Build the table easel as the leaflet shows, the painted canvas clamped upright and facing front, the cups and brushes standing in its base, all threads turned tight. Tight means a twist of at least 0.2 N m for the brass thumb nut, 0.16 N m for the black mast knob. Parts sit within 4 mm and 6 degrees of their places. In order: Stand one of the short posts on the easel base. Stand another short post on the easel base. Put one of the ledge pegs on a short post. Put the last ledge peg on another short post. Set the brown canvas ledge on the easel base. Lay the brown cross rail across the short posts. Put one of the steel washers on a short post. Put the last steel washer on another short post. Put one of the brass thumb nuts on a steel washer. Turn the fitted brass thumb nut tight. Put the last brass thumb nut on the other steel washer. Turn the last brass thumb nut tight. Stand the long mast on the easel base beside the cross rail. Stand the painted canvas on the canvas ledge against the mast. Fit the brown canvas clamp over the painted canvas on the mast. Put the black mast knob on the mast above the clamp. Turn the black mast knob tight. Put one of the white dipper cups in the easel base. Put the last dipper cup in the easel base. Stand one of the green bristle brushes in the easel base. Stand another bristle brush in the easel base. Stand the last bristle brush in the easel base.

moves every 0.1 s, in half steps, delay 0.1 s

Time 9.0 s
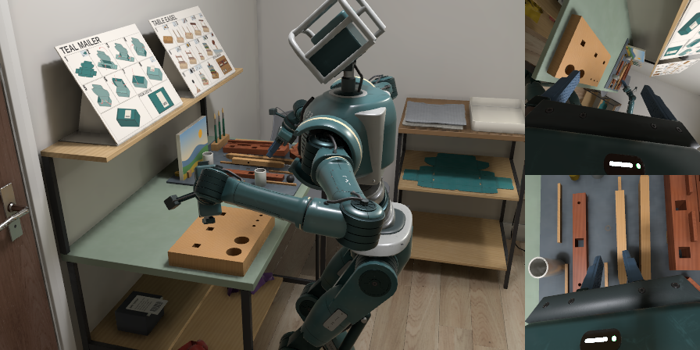C523 R500689748444582514518496598036e603626741 L459641556481550584489413549110e540625488

R522504515494518501500
R513504510496512501500
R507502505498508500500
R504500503
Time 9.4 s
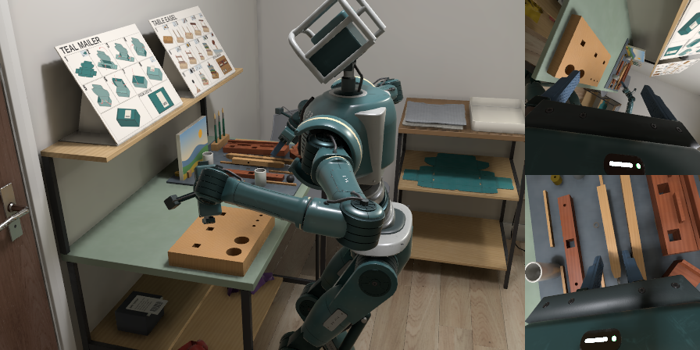C523 R504690751445582517530500595036e608628738 L459641556481550584489413549110e540625488

hold
hold
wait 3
R490516501
R482532500500498500500
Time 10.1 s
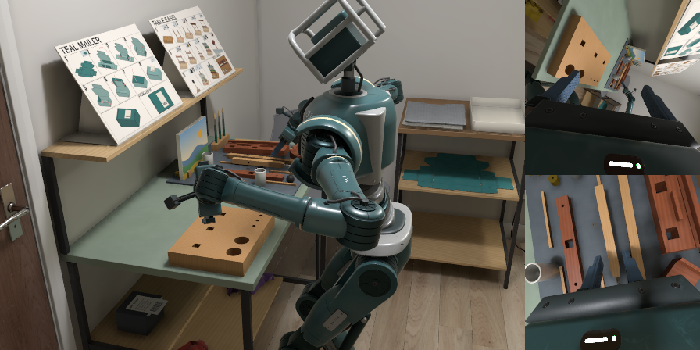C523 R505690751445582518531500595036e608628738 L459641556481550584489413549110e541625488

R480534503
R482528502e472486518
R482524504e472484518
R484522504e472486516
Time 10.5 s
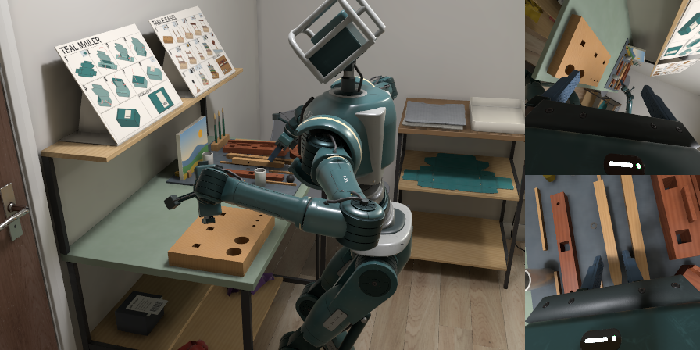C523 R501696752445582517530500595036e602626741 L459641556481550584489413549110e541625488

R486520504e474490514
R488518504e475492511
R492512501e483494508
R496504501
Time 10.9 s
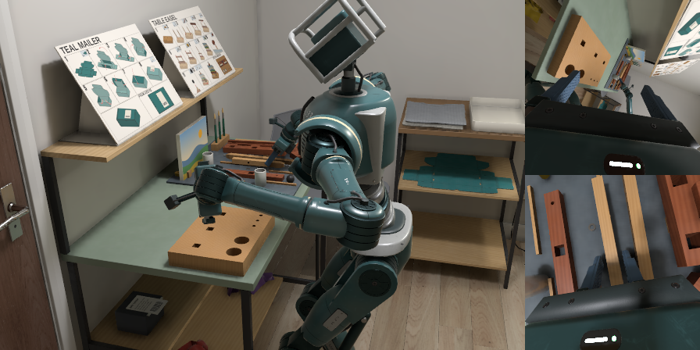C523 R498701753445582517530500595036e596624744 L459641556481550584489413549110e541625488

hold
hold
R500500500500500502465
hold
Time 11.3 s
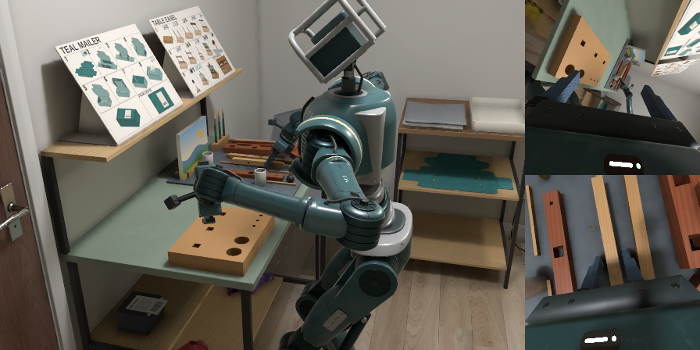C523 R498701753445582517530500595036e595623745 L459641556481550584489413549110e541625488

hold
hold
R500498500
R500490500
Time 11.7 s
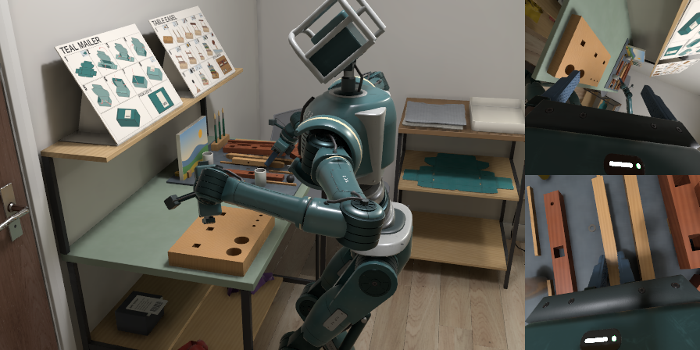C523 R498701753445581517530500595019e596624745 L459641556481550584489413549110e541625488

R500480500
R500476500
R500474500
R500472500
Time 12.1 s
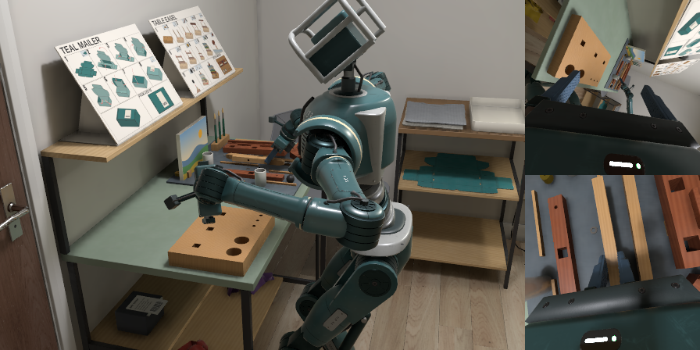C523 R498698753445582517530500595019e597624744 L459641556481550584489413549110e540625488

R500472500
R500480500
R500490500
hold
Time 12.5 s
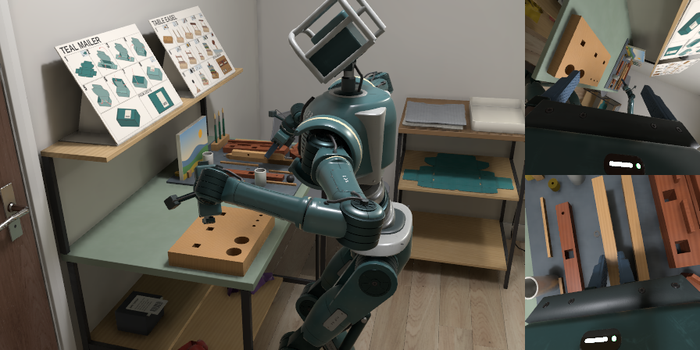C523 R498693753445582517530500595019e599624743 L459641556481550584489413549110e540625488

hold
hold
R475490465486504498500
R450478430471508494500
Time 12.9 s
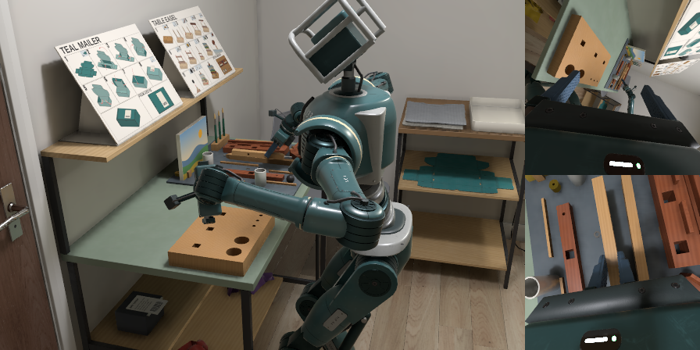C523 R497693752445582517531501595019e599624743 L459641556481550584489413549110e541625488

R440472413465510493500
R442470413464510491500
R448470414464510491500
R450470414464510489500
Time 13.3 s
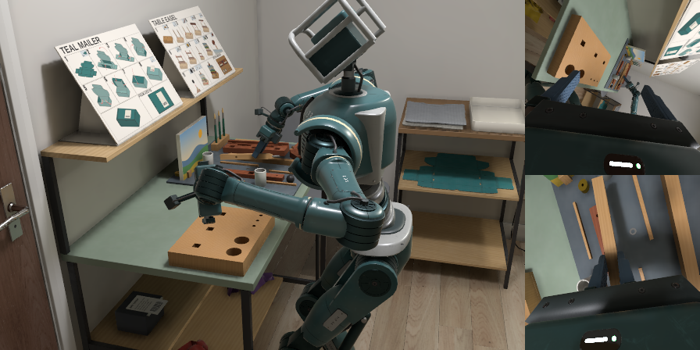C523 R485687734451587499538522590019e586622748 L459641556481550584489413549110e540625488

R456474413464510487500
R460476412466510486500e424476508 Le500500498
R462478412468512484500e424474504
R462476410468512484500
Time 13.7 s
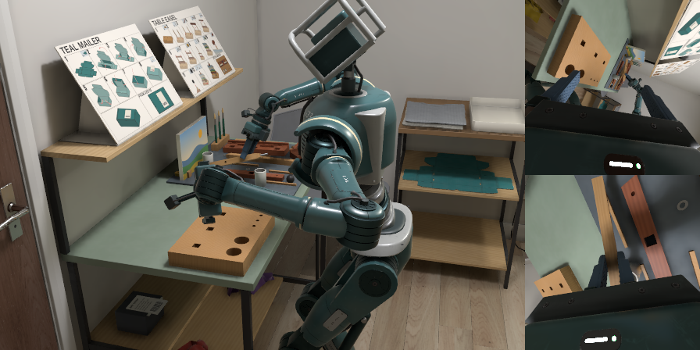C523 R476681716459589480548540578019e570618751 L459641556481550584489413549110e541625488

R465480406467512482500
R467476405469512482500
R467474403469514482500
R467472400469514482500e427484483
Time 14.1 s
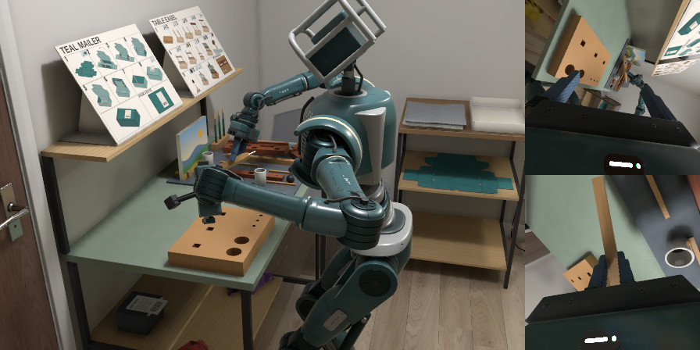C523 R468677696469588463561548563019e554614750 L459641556481550584489413549110e541625488

R468468397471516480500
R470466397473516479500
R470466395473516479500
R470466395473518479500
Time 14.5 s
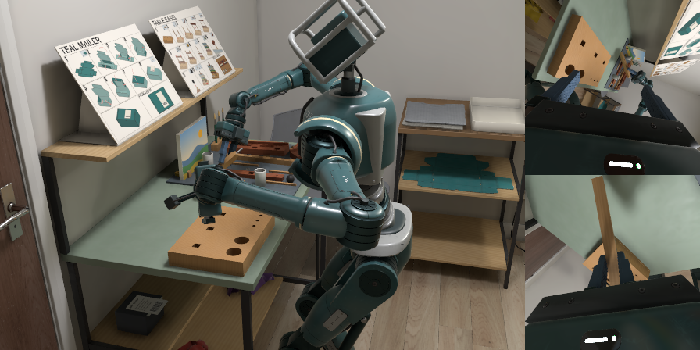C523 R462670675476583449575549544019e538611746 L459641556481550584489413549110e541625487

R472464395475520479500
R474464394477520479500
R476462392477518481500e438482456
R476462392477520481500
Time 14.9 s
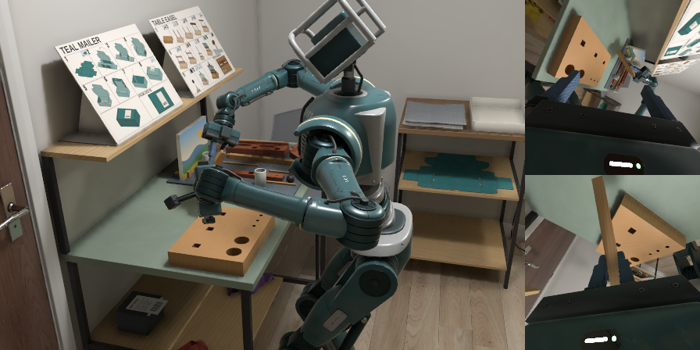C523 R455663652481576438588542524019e523609738 L459641556481550584489413549110e541625487

R476464394479522481500
R478466394479522481500
R482470391479522479500
R485476389479522479500
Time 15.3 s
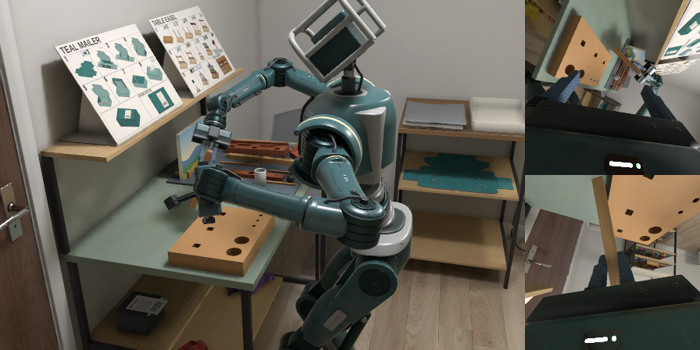C523 R450655629481569430595530504019e510605727 L459641556481550584489413549110e541624488

R489484388481522478500
R491492388481524478500
R493498388481526478500
R494504396483526478500
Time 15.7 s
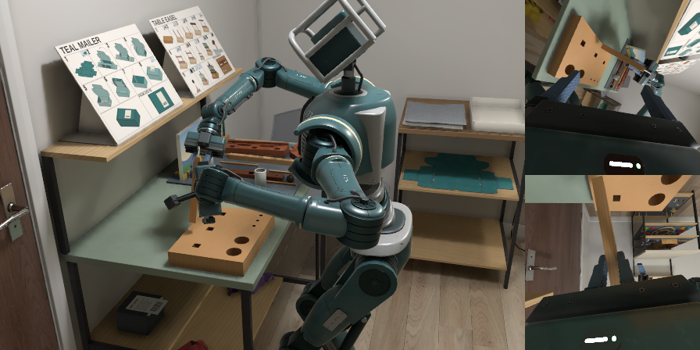C523 R448653605480562424598513485019e499602712 L459641556481550584489413549110e541624487

R496514424488520483500
R498524456493512491500
R499522480497506496500
R498516488
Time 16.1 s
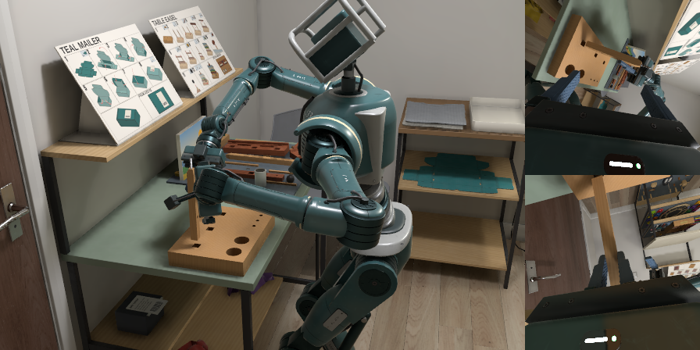C523 R447656591476558422596501472019e494598697 L459641556481550584489413549110e541624487

R499508494500502500500e498494488
R499504496e501492492
Re501494496
R500500500500500498500
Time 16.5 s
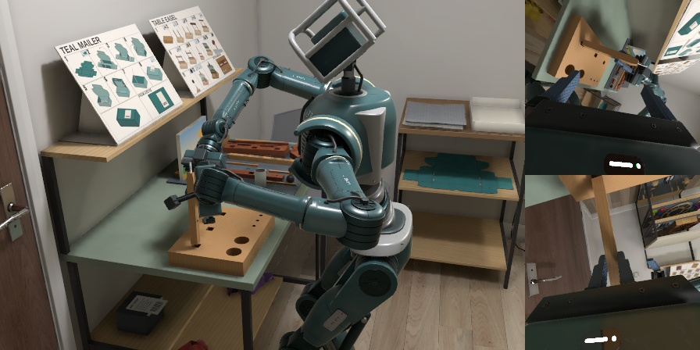C523 R447657590475558422596501471019e493597695 L459641556481550584489413549110e541625488

hold
hold
hold
R500502502
R499506504
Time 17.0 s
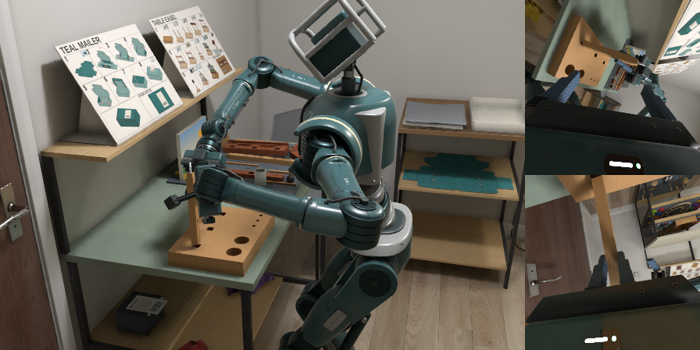C523 R447658590476558422596500471019e493598694 L459641556481550584489413549110e541625487

R499508506
R499508508502500498500
R501508506
R498510502
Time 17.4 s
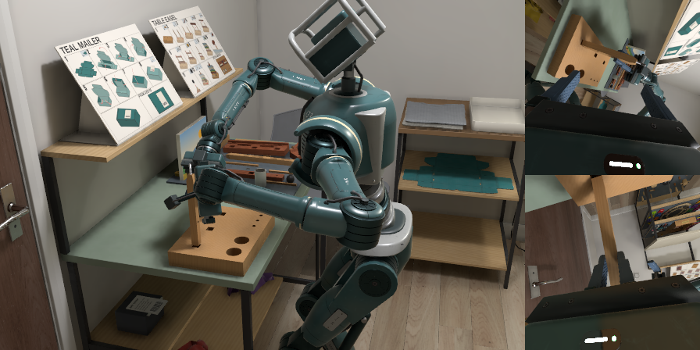C523 R447659591477559423596500471019e493599695 L459641556481550584489413549110e541625487

R500512500
R500512500
R500510500
R500510500
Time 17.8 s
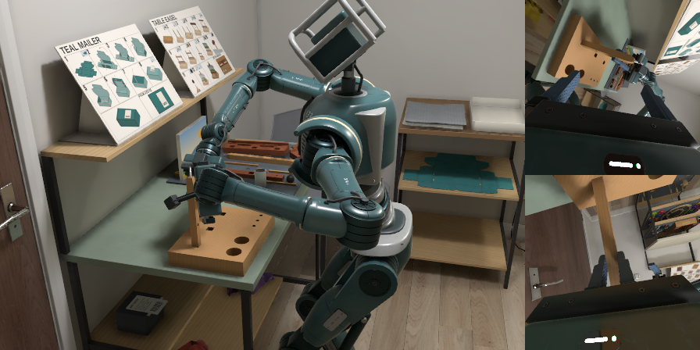C523 R447661591476559423596500471019e493600695 L459641556481550584489413549110e541625487

R500510500
R500512500
R500510500
R500510500
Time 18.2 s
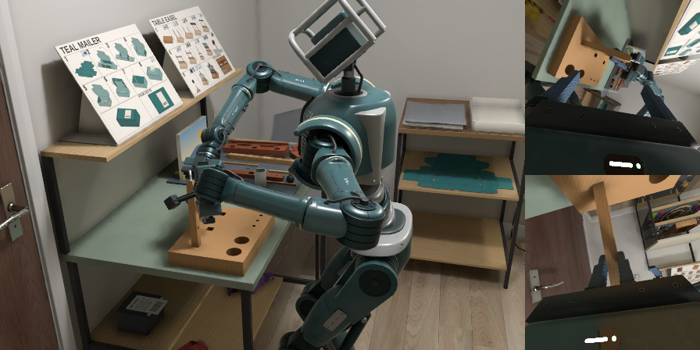C523 R447664591477559423596499471019e492601695 L459641556481550584489413549110e541625487

R502510500
R500512500
R500510500
R500510500
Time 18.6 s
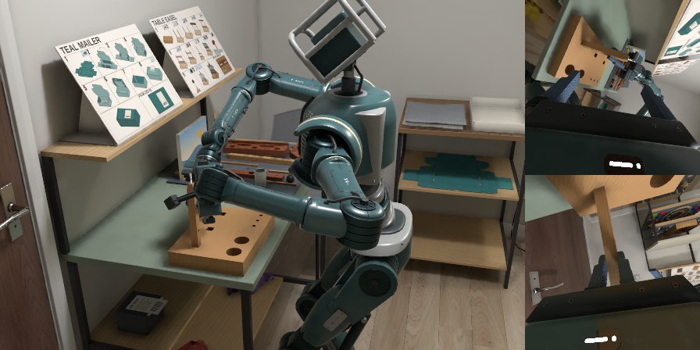C523 R447666591477559423596500471019e492603695 L459641556481550584489413549110e541625488

R500510500
R500512500
R500512502
R500510502
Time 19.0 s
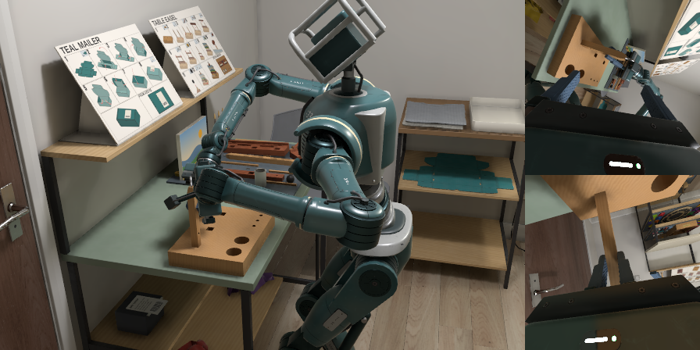C523 R447668591477559423596500471019e492604694 L459641556481550584489413549110e541625488

R500510500
R500510500
R500508500
hold
R500500500
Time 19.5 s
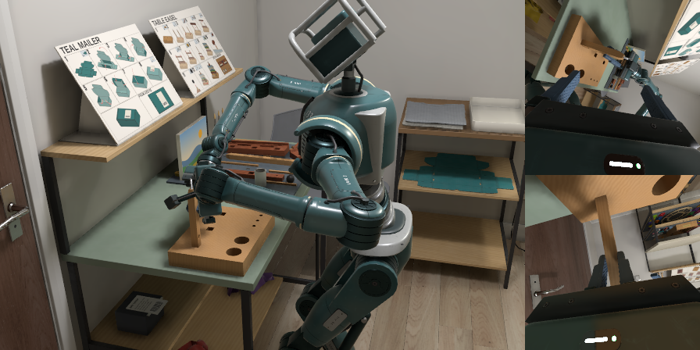C523 R447670591476558422596500471019e491606694 L459641556481550584489413549110e541625488

hold
hold
hold
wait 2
R500500500500500500517
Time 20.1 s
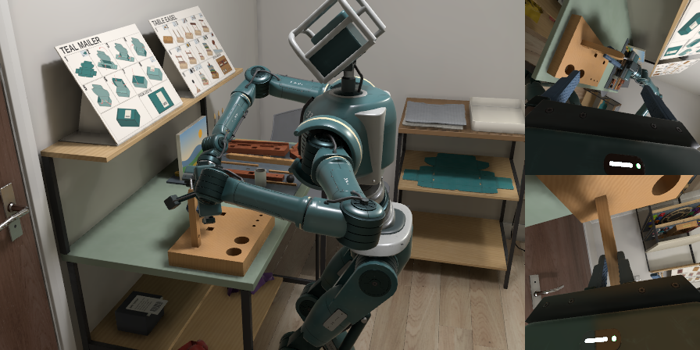C523 R447670591477559422596500471019e491605694 L459641556481550584489413549110e541625488

hold
hold
R500500500
R503496504
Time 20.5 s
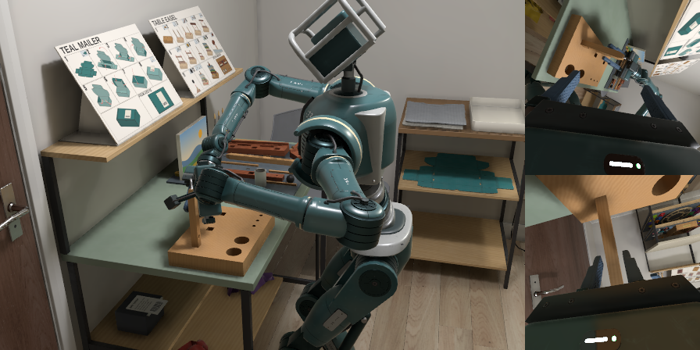C523 R447670591477559422596500471036e491605694 L459641556481550584489413549110e541625488

R506488515
R507482525
R508478529
R510478529
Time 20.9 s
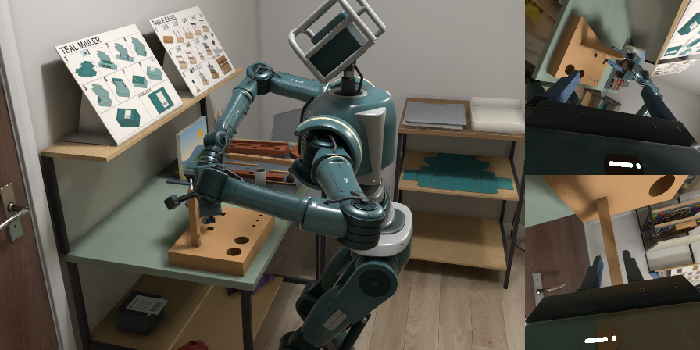C523 R448667595476559422596500471036e493603697 L459641556481550584489413549110e541625487

R510478529
R507482523
R504490514
hold
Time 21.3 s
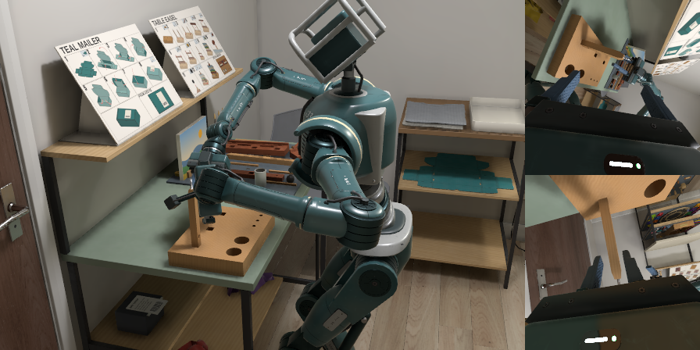C523 R450663600476559422596500471036e496600703 L459641556481550584489413549110e541625487

hold
R502510546507492507500
R506518592512484513500
R509522618514480516500
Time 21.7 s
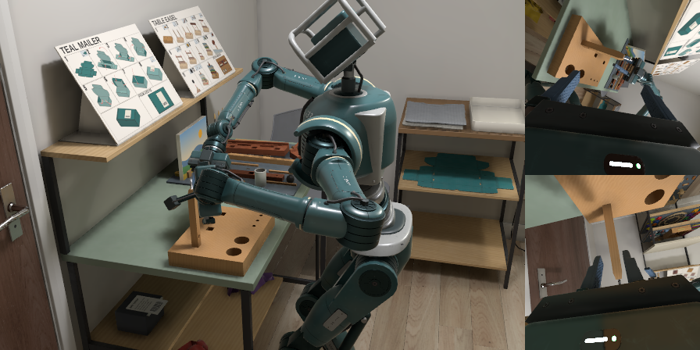C523 R450664606477560424597504474036e497601706 L459641555481550584489413549110e541625488

R511524616516480516500
R511524612516480516500
R513522611516482516500
R515524613516482516500
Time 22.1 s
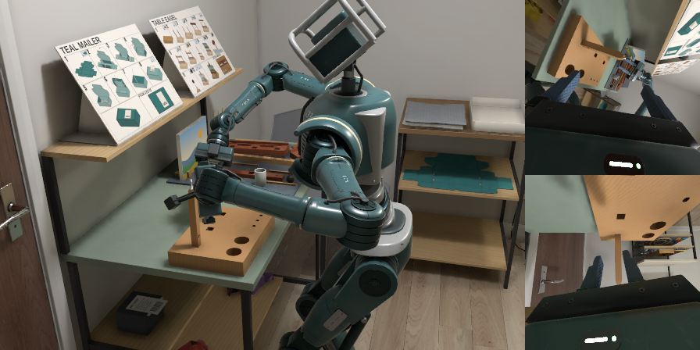C523 R453669631481566427598517489036e507608725 L459641556481550584489413549110e541625488

R515522613516482516500
R515522613516482516500
R515522613518482516500
R517520613518482518500
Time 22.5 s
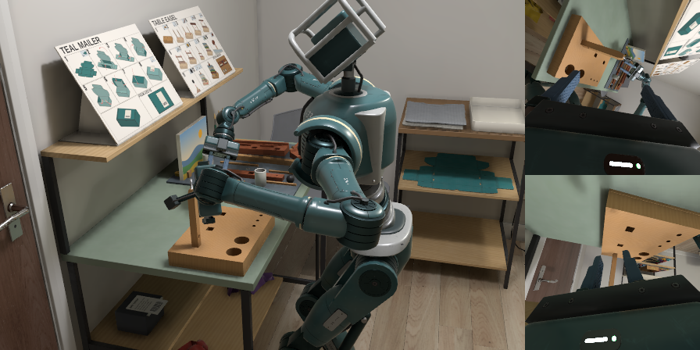C523 R456674655481572433596529505036e520613737 L459641556481550584489413549110e541625488

R519520613518482518500
R521520614518482516500
R519520614518484516500
R521518612518484518500
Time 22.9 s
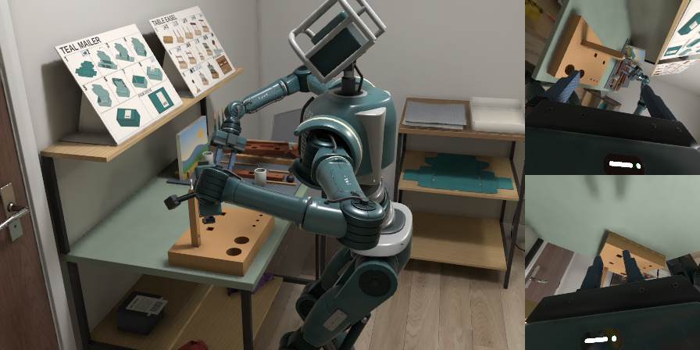C523 R461678679480578440589539522036e534616745 L459641556481550584489413549110e541625488

R523516612520484517500
R523516614520484515500
R525516614520484515500
R527516613522484517500
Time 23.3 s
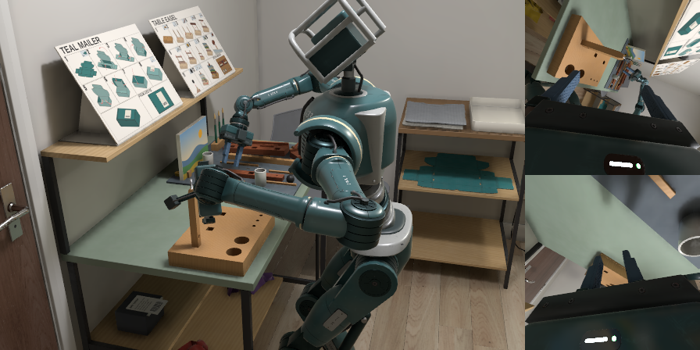C523 R466681703477583449581546538036e548618749 L459641556481550584489413549110e541625488

R527512611522484517500
R529510611522486515500
R529510613522486515500
R531510613524486517500
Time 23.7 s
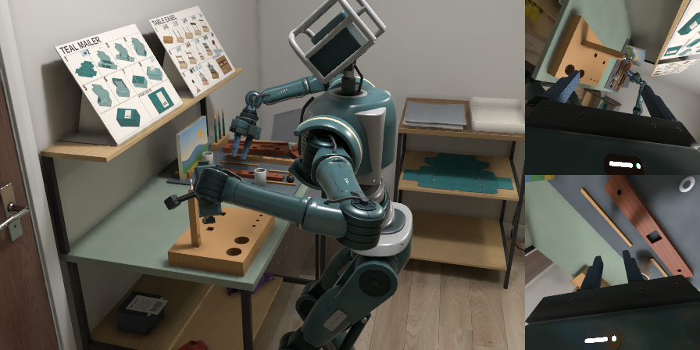C523 R472684727472587460570547554036e560619751 L459641556481550584489413549110e541625488

R533508613524486517500
R535506610526486515500
R535504610526486515500
R535504610526486515500
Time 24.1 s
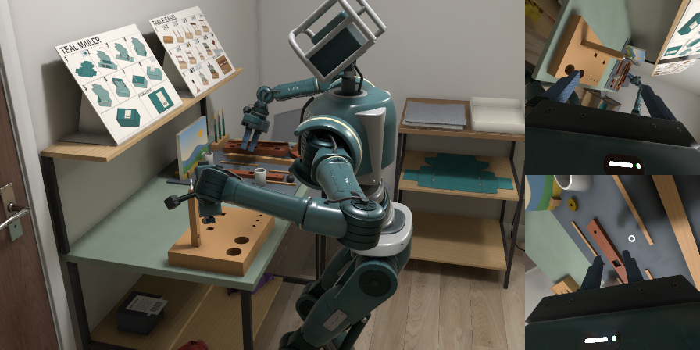C523 R479685750465590473558544569036e570620751 L459641556481550584489413549110e541625488

R537502612528486514500
R539498612530486514500
R541498610530486514500
R543498609530486514500
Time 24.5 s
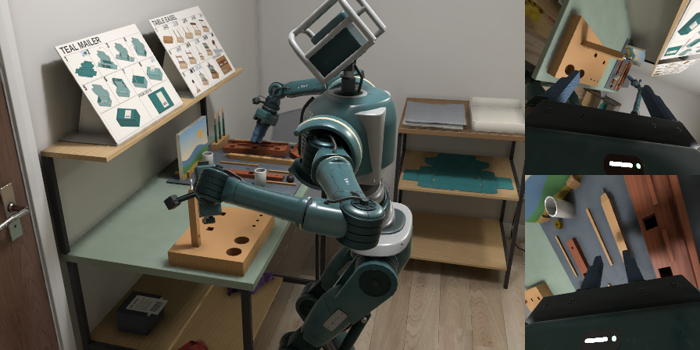C523 R487685774458590487545534583036e577621750 L459641556481550584489413549110e541625488

R545498609532488514500
R548502607534488514500
R548510603534490512500
R544522587532492510500
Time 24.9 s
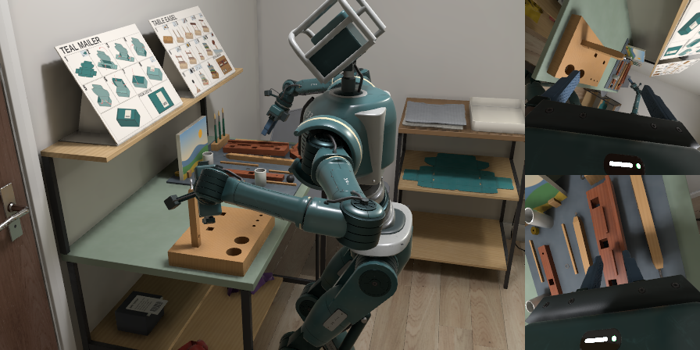C523 R497686797449586503534517592036e582621749 L459641556481550584489413549110e541625488

R537530568527492507500
R528526547521494503500
R516518528512496502500
R508510513506498501500
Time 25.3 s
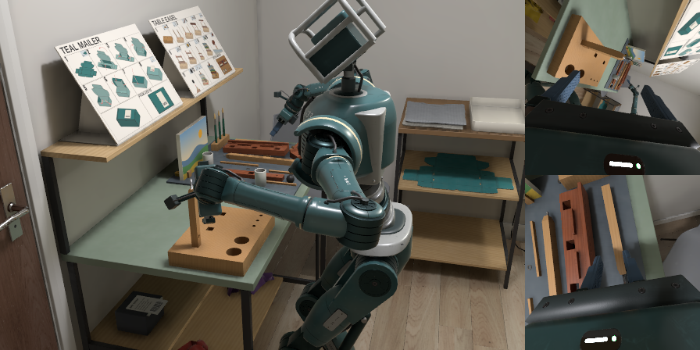C523 R504691810445582515529502596036e583622749 L459641556481550584489413549110e541625488

R503506508504500499500
hold
hold
hold
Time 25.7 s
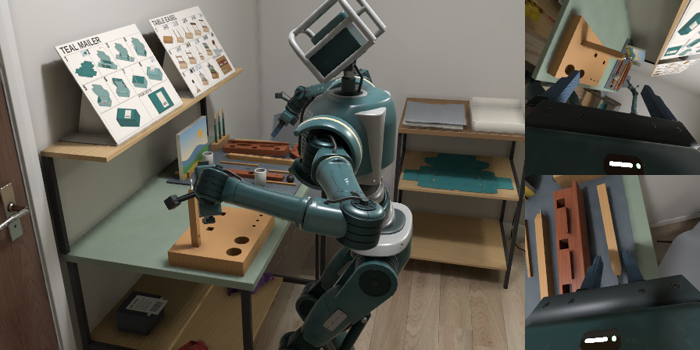C523 R505692811445582516529500596036e582622749 L459641556481550584489413549110e541625488

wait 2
R490516503
R481532507
R477538507
R481530507
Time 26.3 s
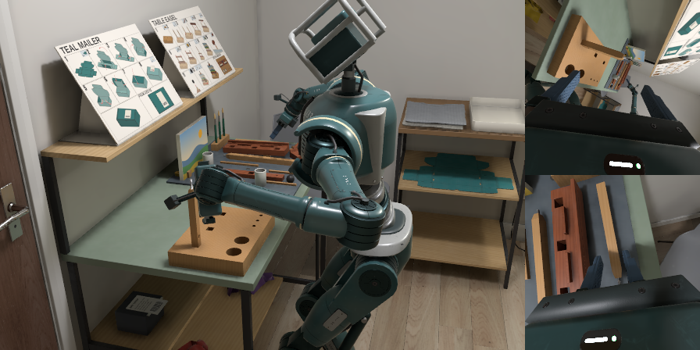C523 R503695812445582516528500596036e579623750 L459641556481550584489413549110e541625487

R484526504
R484524504502500502500
R484522504
R486520504
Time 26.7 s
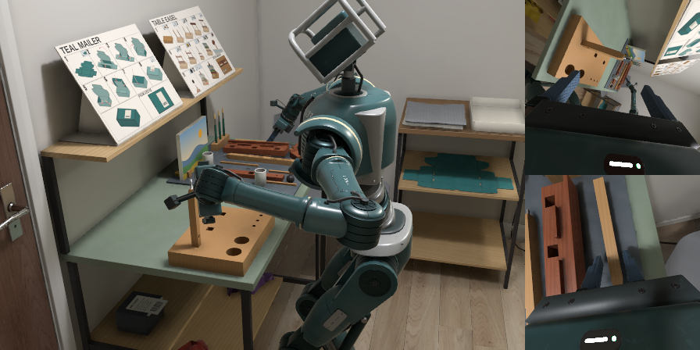C523 R499701813445582517528500596036e573625751 L459641556481550584489413549110e541625487

R490512503
hold
hold
hold
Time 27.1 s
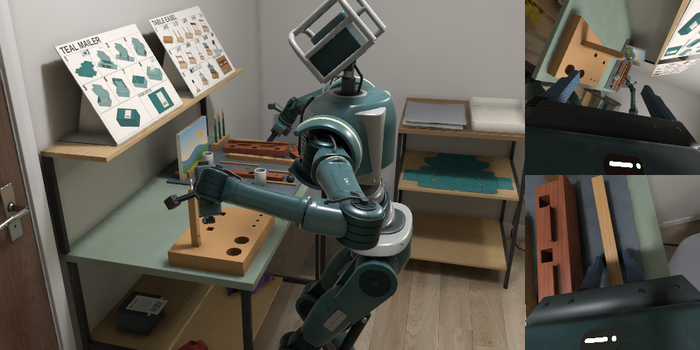C523 R498704814445582517528499596036e570627751 L459641556481550584489413549110e541625487

R500500500500500500464
hold
hold
hold
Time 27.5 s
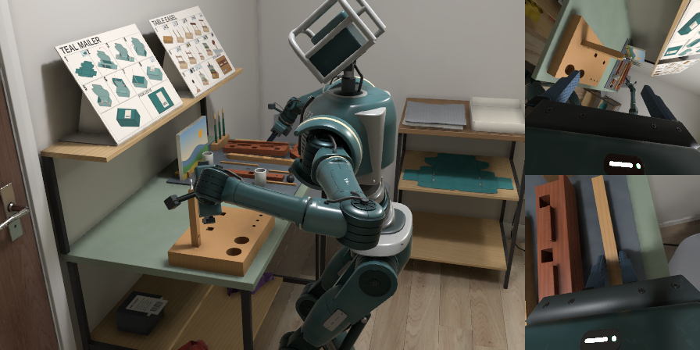C523 R498704814445582517529499596020e570627751 L459641556481550584489413549110e541625488

hold
hold
R500494500
R500486500500502498500
R500478500
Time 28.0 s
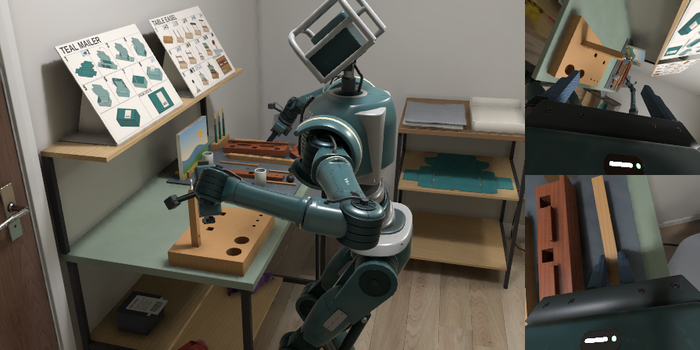C523 R498703814445582517529499596019e570627751 L459641556481550584489413549110e541625487

R500474498
R502474500
R500472500
R500476500
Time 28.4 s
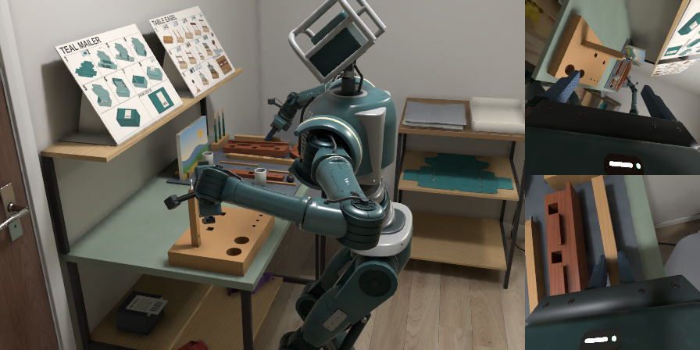C523 R498698814446582517529499596019e572625751 L459641556481550584489413549110e541625487

R500484500
R500492500
hold
hold
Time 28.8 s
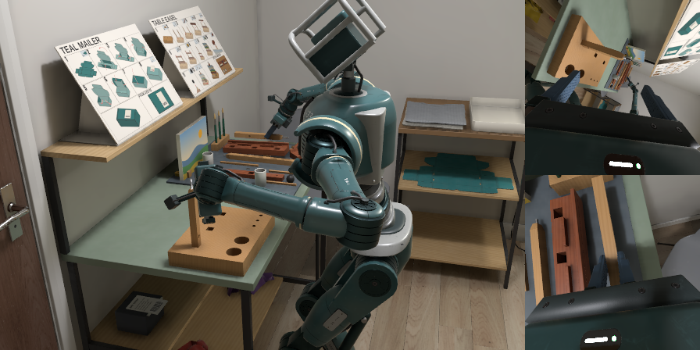C523 R498695814446582517529499596019e574624751 L459641556481550584489413549110e541625487

hold
R490468471484506500500
R480436440469510498500
R475432419465514497500
R474452407465514493500
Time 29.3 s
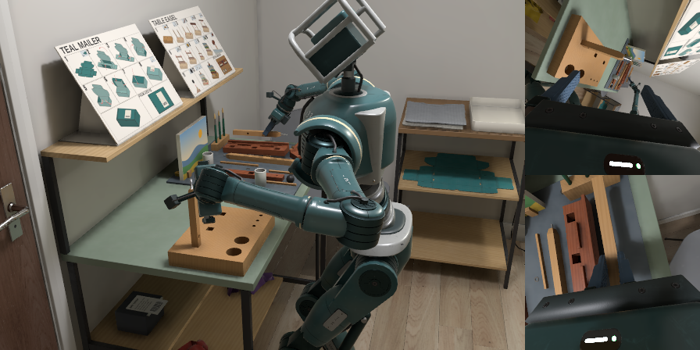C523 R495689808446584511533509594019e576622750 L459641556481550584489413549110e541625488

R475470400464514491500
R475478398464516489500
R476482396466516486500
R476482394468516486500
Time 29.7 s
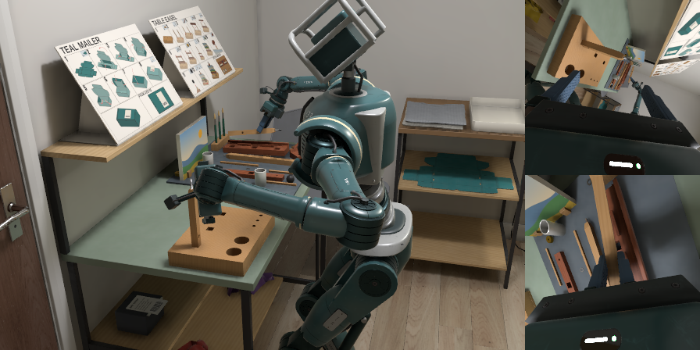C523 R490681788452588495545529584019e579621750 L459641556481550584489413549110e541625487

R478482392468516486500
R479480390468516486500
R479478390468516484500
R479476390468516484500
